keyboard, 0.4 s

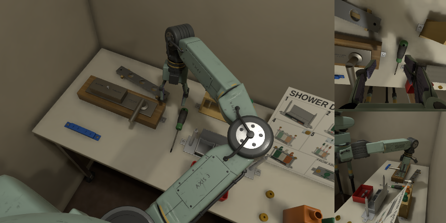R 71 676 474, 1 97 -23, 98 -5 -19, 70. Base. Camera 797, 6 85 52, 100 -7 0

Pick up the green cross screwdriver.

> d42 f31 s15 k2 e9
